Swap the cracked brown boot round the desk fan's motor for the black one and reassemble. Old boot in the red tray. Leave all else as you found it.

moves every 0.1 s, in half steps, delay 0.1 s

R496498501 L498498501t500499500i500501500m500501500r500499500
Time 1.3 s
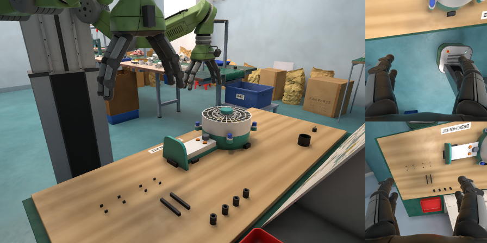C521 R481523363500600500583500556126t518426647i518574647m482574647r482426647e416477403 L519548479500600500417500444126t518574647i518426647m482426647r482574647e446505493

L496492501497500497500t500494500i500506500m500506500r500494500
L496480501490500494500t500488500i500512500m500512500r500488500
L495462504482500488500t500489500i500512500m500512500r500488500
L495444505472500481500t500491500i500511500m500511500r500489500
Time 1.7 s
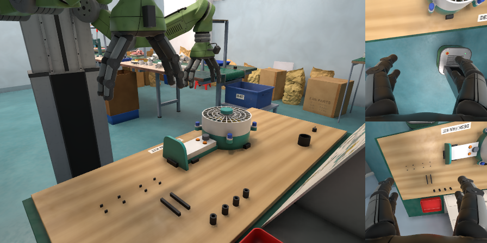C521 R481523363500600500583500556126t518426647i518574647m482574647r482426647e416476403 L519544479505600493417500444110t518563647i518437647m482437647r482563647e443505494

L493434506467500478500t500494500i500511500m500511500r500489500
L493432504467500478500t500495500i500511500m500511500r500489500
L495444504472500481500t500495500i500511500m500511500r500489500
L499462502480500487500t500493500i500511500m500511500r500489500
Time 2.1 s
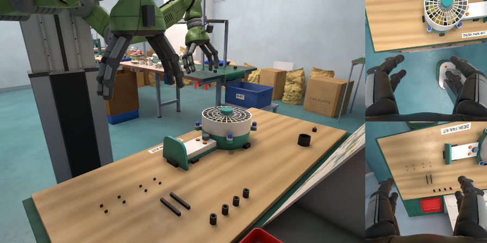C521 R481523363500600500583500556126t518426647i518574647m482574647r482426647e416476403 L519530479521593470417501444089t518556647i518450647m482450647r482550647e435503494

L500480500488500493500t500492500i500511500m500511500r500489500
L498492501t500491500i500505500m500505500r500495500
L496498501t500491500i500505500m500505500r500495500
Lt500491500
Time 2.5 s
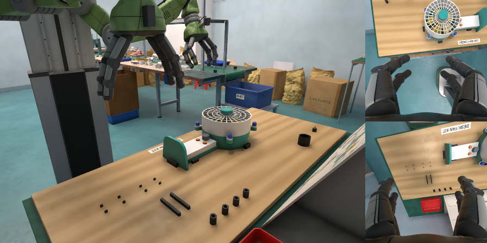C521 R481523363500600500583500556126t518426647i518574647m482574647r482426647e417476403 L519527479524590465417500444070t518545647i518459647m482459647r482541647e434503494

Lt500500499i500507499m500507499r500493499
Lt500486498i500525495m500525495r500475495
Lt500499500i500502500m500502500r500498500
L494498502t500498500i500494501m500494501r500506501
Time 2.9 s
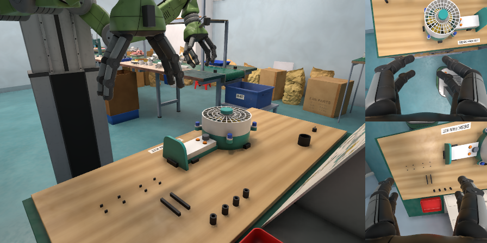C521 R481523363500600500583500556126t518426647i518574647m482574647r482426647e416476403 L519527479524591465417500444044t518535646i518475645m482475645r482525645e434503494

hold
hold
hold
hold
hold
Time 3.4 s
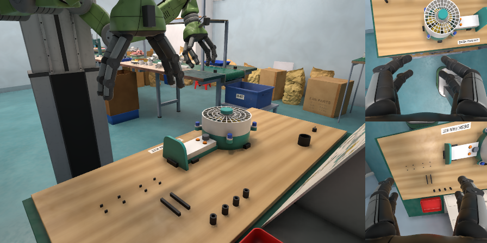C521 R481523363500600500583500556126t518426647i518574647m482574647r482426647e416476403 L519527479524591465417500444059t518538646i518463647m482463647r482537647e434503494

L497498497500502500500
L495500491498506499500
L495500483495510495500
L494500473490514494500
Re502498499 L492500463488520493500e500516500
